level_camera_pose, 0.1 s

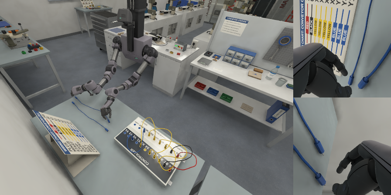R -633 882 938, -58 70 40, -72 -22 -66, 11, tips 15 28 124, 22 65 126, 5 44 74, -11 40 66, -27 37 59. L -266 883 678, 31 71 -63, 76 22 61, 11, tips 15 -28 124, 22 -65 126, 5 -43 74, -11 -40 66, -27 -38 59. Base. Camera 936, 4 68 73, 100 -6 0
R342721484442570540428478434011t500500500i500500500m500500500r500500500l500500500 L433721420531571437576522561011t500500500i500500500m500500500r500500500l500500500 B500500500

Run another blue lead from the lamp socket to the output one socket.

R342727484442571540428478434011i500500499m500499500 L434727419531571436576522561011r500499500
